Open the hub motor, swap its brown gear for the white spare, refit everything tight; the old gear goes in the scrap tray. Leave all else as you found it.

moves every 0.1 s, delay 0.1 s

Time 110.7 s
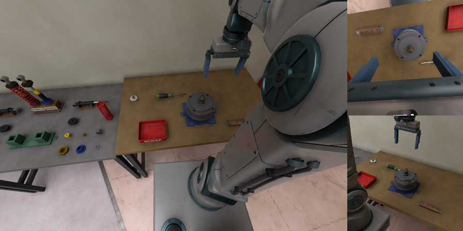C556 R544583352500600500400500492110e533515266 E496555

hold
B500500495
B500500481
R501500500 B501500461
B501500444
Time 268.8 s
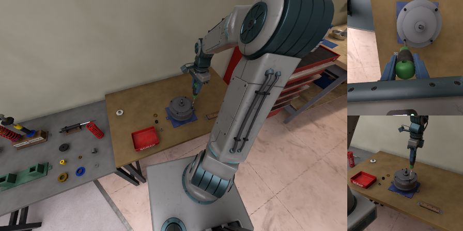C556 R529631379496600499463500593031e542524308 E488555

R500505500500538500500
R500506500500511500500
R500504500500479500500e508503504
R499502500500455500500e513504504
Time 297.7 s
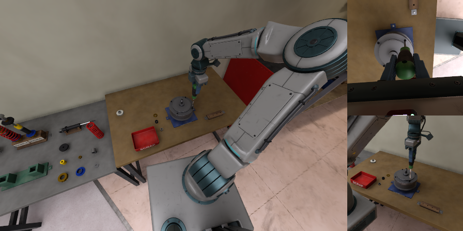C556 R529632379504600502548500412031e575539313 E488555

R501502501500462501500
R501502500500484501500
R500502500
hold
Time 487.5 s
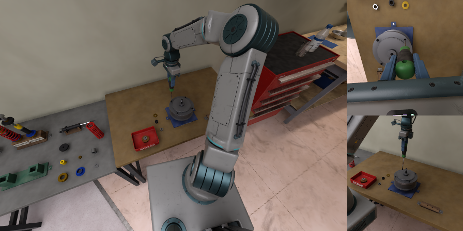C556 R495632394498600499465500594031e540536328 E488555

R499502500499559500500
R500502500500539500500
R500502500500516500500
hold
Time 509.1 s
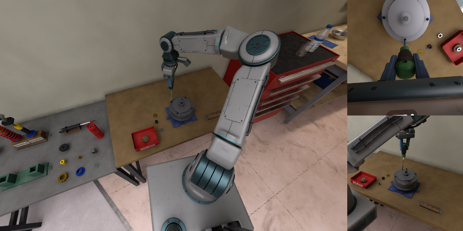C556 R496632393502600499472500404031e561555340 E488555

R499502500500554499500
R499502500500556499500e485484492
R499502500500557499500
R500502500500557500500
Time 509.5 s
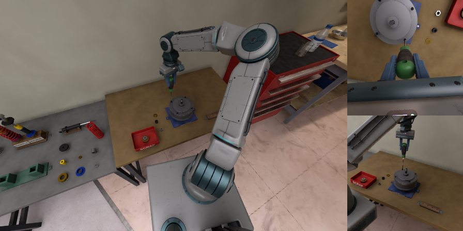C556 R495632394502600498418500442031e556549338 E488555

R500502501500557500500e485486491
R500502501499554500500
R500502501500536500500
R500502500500516500500
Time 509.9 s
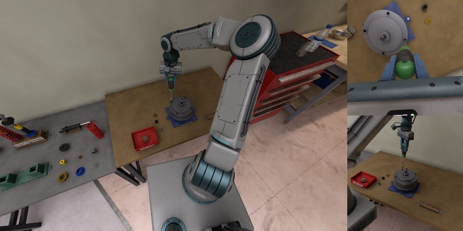C556 R495632394500600498401500516031e550543334 E488555

hold
hold
R500502500500516500500
R500502500500531500500e493495497
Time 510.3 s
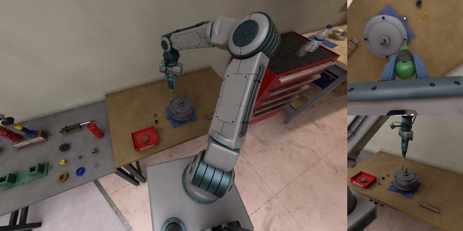C556 R495632394500600498404500528031e549542333 E488555

R500502500500538500500
R500502501500536500500
R500502501500525500500
hold
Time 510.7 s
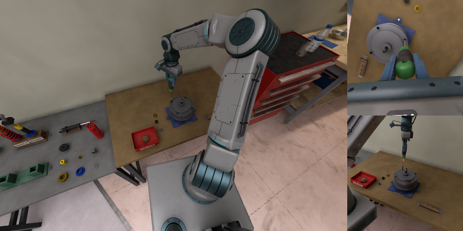C556 R495633394499600499425500566031e546539331 E488555

hold
hold
R500491500500492500500
R502481499500479500500
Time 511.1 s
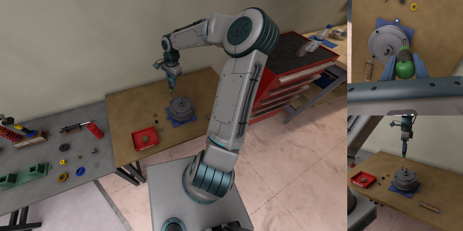C556 R495632394499600499430500572031e545539331 E488555

R506472497501462500500e515498493
R511471495501450500500e522500492
R517474493501444500500e525500490
R521478490501443500500e527499487
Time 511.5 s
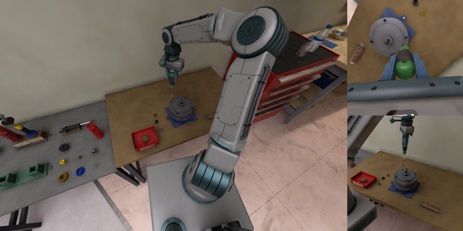C556 R498623393500600499405500531031e550538328 E488555

R524483487501443500500e531501486
R527487486501442500500e534505487
R528492487501442501500e536509488
R529496486500442500500e538513489
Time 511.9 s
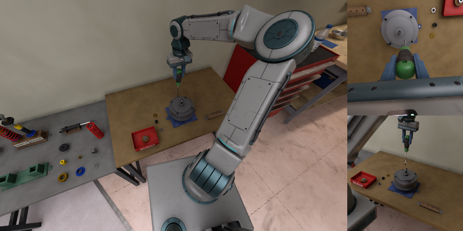C556 R507616388501600500412500452031e563538322 E488555

R529501485500443499500e538517491
R529504485500443499500e538520492
R528509486500442499500e537524494
R526513487500442499500e536528495
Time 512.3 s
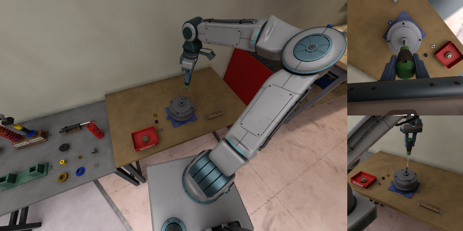C556 R519615382501600500476500403031e579545318 E488555

R520520490501444500500e533532500
R514524493501448500500e527532503
R507525496500467500500e517524505
R502521498500487499500
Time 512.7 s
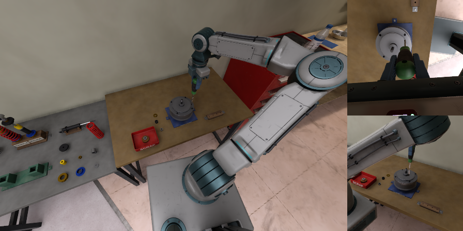C556 R528623378502600501553500415031e592558318 E488555

R499512500
R500504500500500500500
R500500500
hold
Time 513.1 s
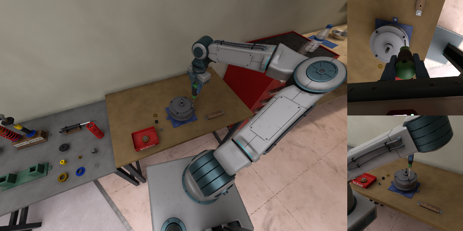C556 R529629377502600501562500422031e594561319 E488555

R500500501500502500500
R502501504500514500500
R504503507500526500500
R503504505500533500500e493490499
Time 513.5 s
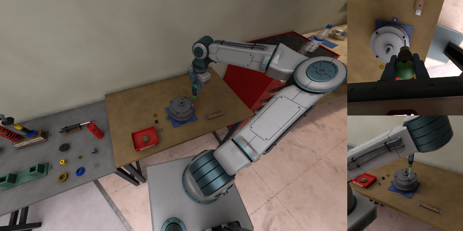C556 R529629378502600501556500417031e593560319 E488555

R501504502499532500500
R500506500500520500500
R500506499500511500500
R499504499500525500500
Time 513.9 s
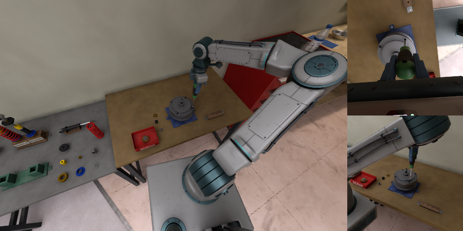C556 R530631379502600500519500402031e591557319 E488555

R500502500500546500500e486482495
R499502500499557500500
R499502500499559500500e480477494
R499502500499560499500
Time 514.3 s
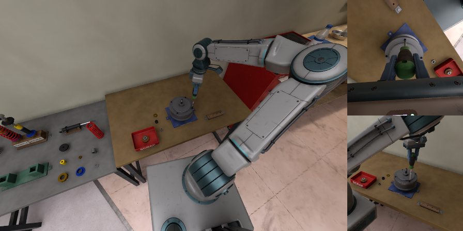C556 R530632379502600499465500406031e586550317 E488555

R499502500499560499500e477478494
R499502501499560500500
R500502501500560500500e476481494
R500502501500561499500
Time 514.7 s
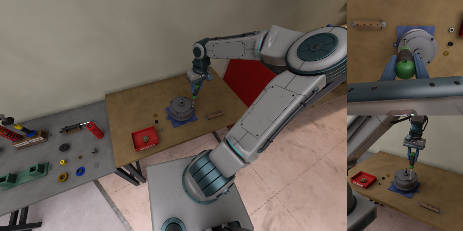C556 R529632379500600498406500465031e577541314 E488555

R500502501500561499500e475482494
R500502501499560499500
R500502501500560500500
R500502500500560499500e475487494
